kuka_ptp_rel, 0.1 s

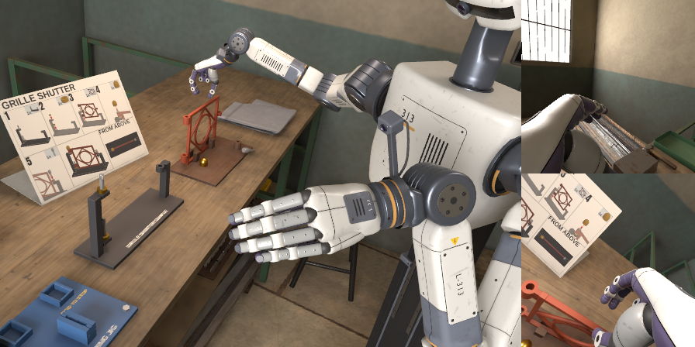R joints -46 53 75 85 58 -71 7, 227 -803 246, 1 -1 -100, 64 -77 1, 34, tips 15 22 124, 24 71 125, 6 72 126, -10 40 66, -22 39 60. L joints 38 20 -13 135 19 -86 65, 552 127 471, 57 -58 -58, -82 -38 -42, 96, tips 15 12 123, 21 -106 124, 4 -106 125, -13 -107 122, -28 -104 102. Torso joints 846. Camera 818 504 811, -48 -72 -51, -87 48 14

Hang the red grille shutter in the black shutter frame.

R: PTP_REL {A1 0.23, A2 -0.15, A3 -0.56, A4 -0.30, A5 -0.09, A6 0.54, A7 -0.12}
L: PTP_REL {A1 0.01, A2 -0.03, A3 -0.06, A4 -0.02, A5 -0.06, A6 0.00, A7 0.01}
